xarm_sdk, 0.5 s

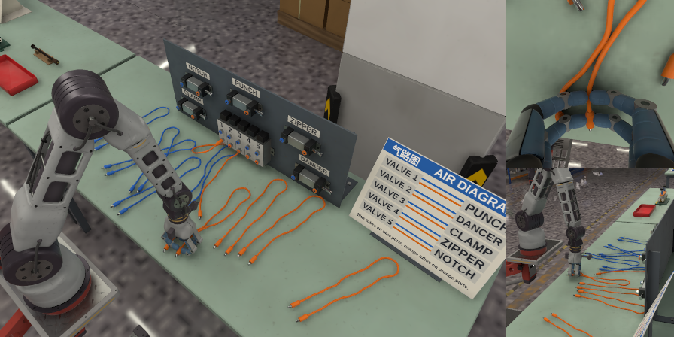R 612 -132 0, -8 -2 -100, 25 -97 0, 1, tips 18 -9 128, 18 8 128, -18 12 129, -18 -12 129. Base. Camera 278 -740 1089, 50 45 -74, 65 -76 -2
arm.set_servo_cartesian([612.5, -132.0, -0.4, -179.8, 4.9, 14.3])
arm.set_gripper_position(6)
arm.move_thumb(18.1, -9.3, 128.4)
arm.move_index(18.4, 7.6, 127.8)
arm.move_middle(-18.4, 11.8, 129.4)
arm.move_ring(-18.4, -12.1, 129.3)
base.move(0.0, 0.0, 0.0)

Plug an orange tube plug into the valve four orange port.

arm.set_servo_cartesian([612.8, -132.0, 25.4, -179.9, 4.8, 14.3])
arm.set_gripper_position(0)
arm.move_thumb(18.1, -1.2, 124.9)
arm.move_index(18.4, -3.6, 122.3)
arm.move_middle(-18.4, -4.0, 121.8)
arm.move_ring(-18.4, 3.4, 121.8)
